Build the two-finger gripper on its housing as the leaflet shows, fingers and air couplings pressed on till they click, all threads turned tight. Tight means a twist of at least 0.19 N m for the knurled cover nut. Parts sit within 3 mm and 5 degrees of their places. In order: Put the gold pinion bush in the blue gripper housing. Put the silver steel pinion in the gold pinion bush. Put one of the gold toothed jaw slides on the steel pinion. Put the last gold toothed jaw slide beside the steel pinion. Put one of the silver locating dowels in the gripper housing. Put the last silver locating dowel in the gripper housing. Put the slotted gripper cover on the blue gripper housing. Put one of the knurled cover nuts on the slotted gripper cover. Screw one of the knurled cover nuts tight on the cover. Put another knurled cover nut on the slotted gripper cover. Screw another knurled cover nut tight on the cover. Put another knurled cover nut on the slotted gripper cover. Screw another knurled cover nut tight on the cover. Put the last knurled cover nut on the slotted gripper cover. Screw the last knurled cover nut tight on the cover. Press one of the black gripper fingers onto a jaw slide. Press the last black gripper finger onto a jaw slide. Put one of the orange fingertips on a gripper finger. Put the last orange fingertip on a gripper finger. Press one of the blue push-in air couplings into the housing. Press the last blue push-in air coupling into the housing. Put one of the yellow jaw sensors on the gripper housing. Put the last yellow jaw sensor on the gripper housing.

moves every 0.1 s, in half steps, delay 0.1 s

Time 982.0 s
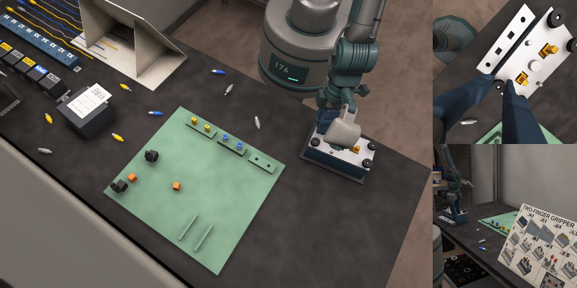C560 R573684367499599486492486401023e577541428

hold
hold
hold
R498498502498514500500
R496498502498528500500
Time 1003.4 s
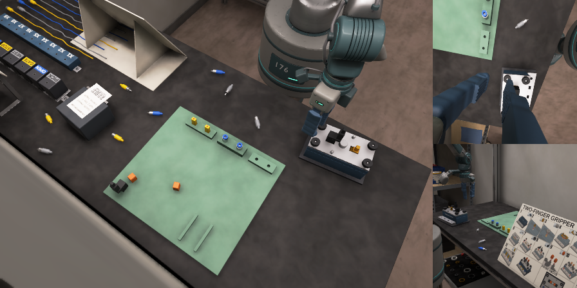C560 R557660358499600495567504574031e573538435

R364512472493542504500
R363510472493542502500
R364510471492542501500
R366510471492542502500
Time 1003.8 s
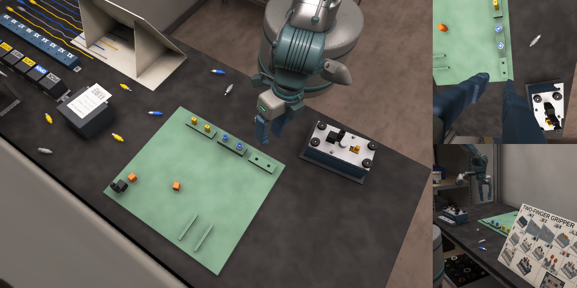C560 R530662352497600492586507551031e562542429

R366512471490542501500
R366512472490542502500
R365512472491540501500
R365510470489540501500
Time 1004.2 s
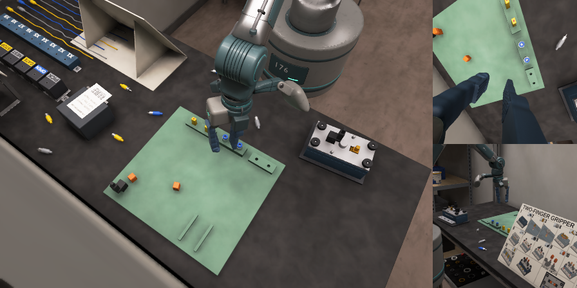C560 R503665346494599487597509523031e549550423

R366512469488542499500
R367512471488542498500
R366512470490542499500
R365512468490540500500
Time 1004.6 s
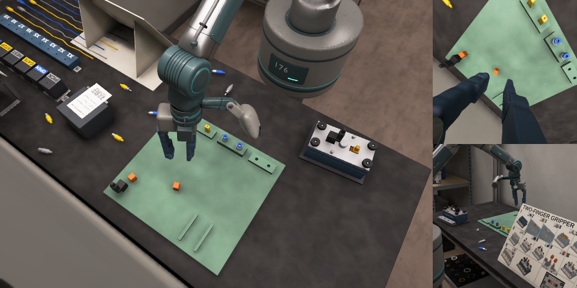C560 R475667340491598483600508494031e534561417

R368512468488540499500
R371516469488540498500
R380524472487538497500
R397536476489534498500
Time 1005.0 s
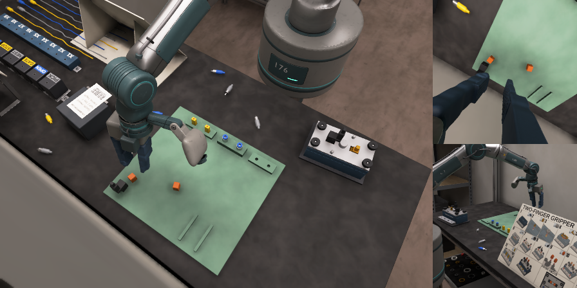C560 R448669334488597480594504466031e520579412

R435544484491524499500
R471546492494514501500
R496530498497506502500
hold
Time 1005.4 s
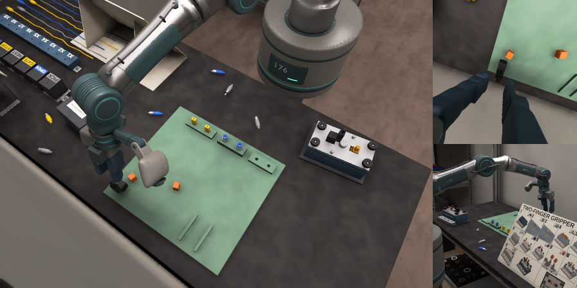C560 R433678330487596477586499450031e510597409

hold
hold
R503498501
hold
R503510501
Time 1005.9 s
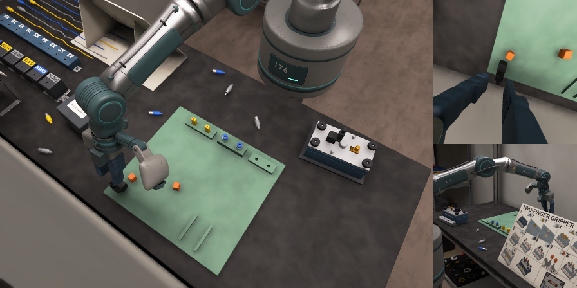C560 R433680330486596476586500449031e510598409

R504530502
R504550502501500502500
R502556503
R503548501
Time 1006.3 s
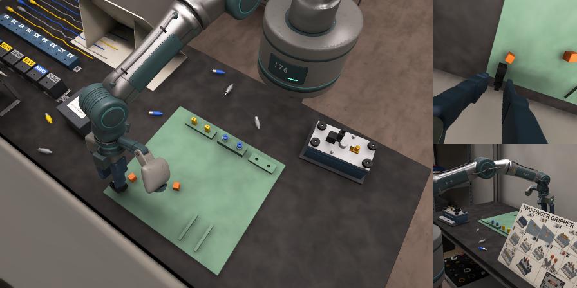C560 R432686330486596476586500449031e510600409

R504536502
R503526501
R504524502
R502522503
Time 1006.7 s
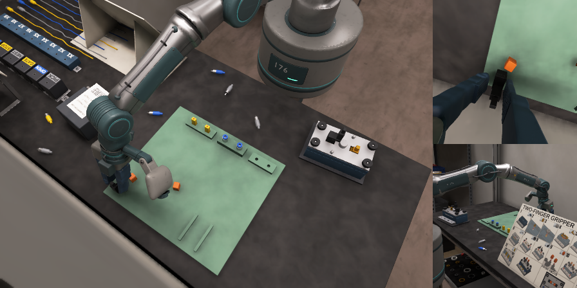C560 R432694330485596477586501449031e509604408

R500514504
R499504503
R501500502
hold
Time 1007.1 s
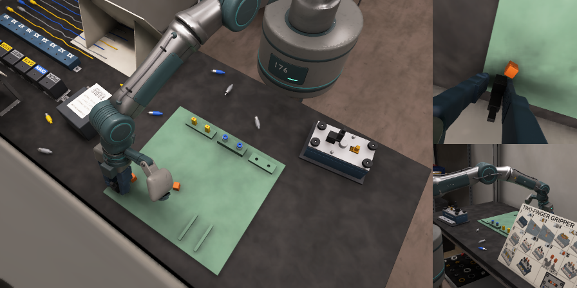C560 R432698331485596477586501449031e508607407

hold
R504496502498502501469
hold
R504496502500500500500
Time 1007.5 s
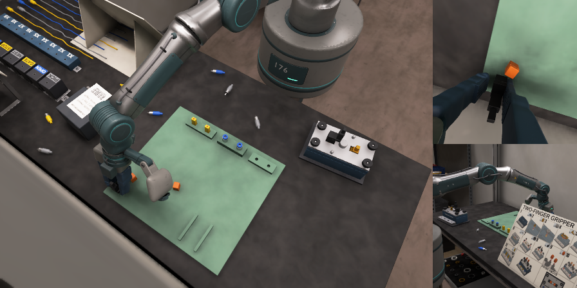C560 R432698331485596476586501448031e508607407

hold
hold
hold
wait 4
R507494500
